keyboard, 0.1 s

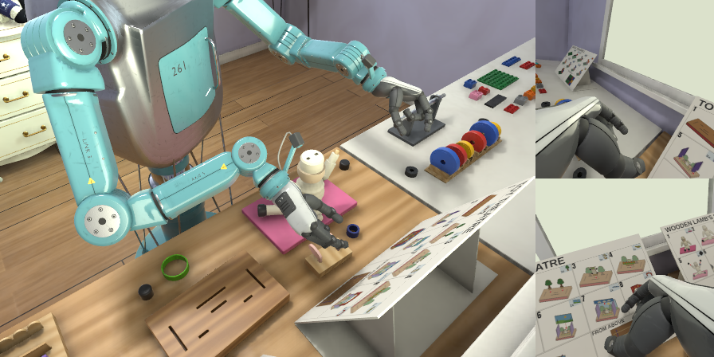R 126 560 450, 82 58 2, 2 0 -100, 28, tips 16 17 124, 15 76 126, 6 43 74. L 331 510 709, 16 58 -80, -98 0 -20, 28, tips 15 -17 125, 15 -76 125, 6 -43 75. Base. Camera 1460, -1 68 73, 100 2 0

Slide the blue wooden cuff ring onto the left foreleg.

B 2 0 0.2
